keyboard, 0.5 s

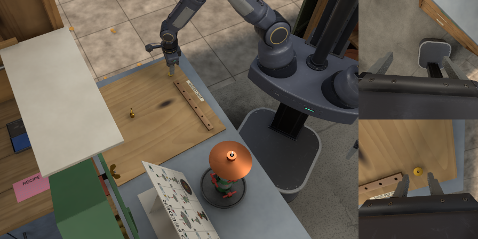R -38 1243 1033, 0 100 0, -29 0 96, 40. L 576 1004 456, 0 100 0, -85 0 53, 110. Base. Camera 1306, 0 85 52, 100 0 0

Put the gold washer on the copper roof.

R> d1 f30 w1 x40
